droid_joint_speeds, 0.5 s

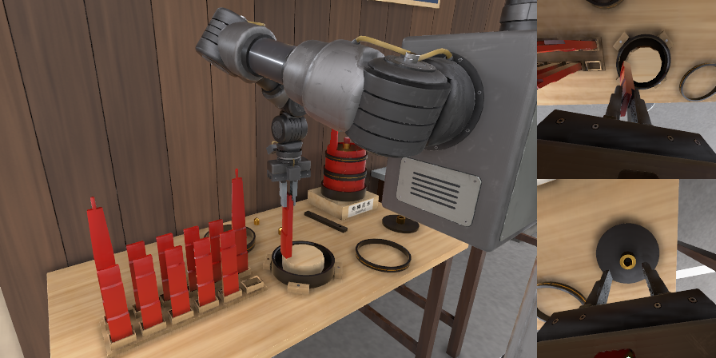R joints 81 49 -124 79 -49 2 -57, 498 -467 76, -1 0 -100, -1 -100 0, 54. L joints 105 9 -124 103 -56 8 -13, 492 98 248, -1 0 -100, -26 -97 1, 16. Torso joints 826. Base. Camera -191 620 631, 78 -52 -35, -56 -83 0

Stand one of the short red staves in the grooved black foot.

[0.00, 0.00, 0.00, 0.00, 0.00, 0.00, 0.00, 0.51, 0.03, -0.24, -0.12, -0.40, 0.12, 0.26, -1.48, 0.91, -0.001, 0.000, 0.000, 0.000]
